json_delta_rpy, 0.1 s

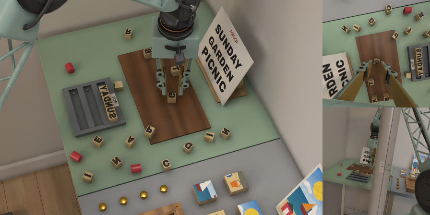R 752 375 67, 0 0 -100, -94 33 0, 34. Camera 397 -495 1274, 20 55 -81, 94 -33 1

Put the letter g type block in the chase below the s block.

{"arm": {"position": {"x": -0.1, "y": 0.0, "z": -4.4}}}
